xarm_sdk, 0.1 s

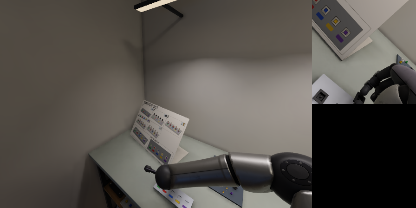R 501 -38 38, 9 11 -99, 79 -62 0, 5, tips 14 25 91, 15 49 92, 5 37 58, -8 34 52. Base. Camera 143 6 562, 93 7 -36, 7 -100 0
arm.set_servo_cartesian([501.0, -38.1, 38.1, 179.8, -7.8, 51.8])
arm.set_gripper_position(48)
arm.move_thumb(14.3, 25.3, 90.6)
arm.move_index(15.2, 48.5, 91.8)
arm.move_middle(5.4, 36.6, 58.2)
arm.move_ring(-8.5, 34.0, 52.2)
base.move(0.0, 0.0, 0.0)

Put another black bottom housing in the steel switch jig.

arm.set_servo_cartesian([494.7, -18.4, 23.4, 180.2, -8.3, 54.1])
arm.set_gripper_position(30)
arm.move_thumb(14.3, 26.2, 90.0)
arm.move_index(15.2, 48.1, 90.8)
arm.move_middle(5.3, 36.5, 58.8)
arm.move_ring(-8.5, 34.0, 52.6)
base.move(0.0, 0.2, 0.0)
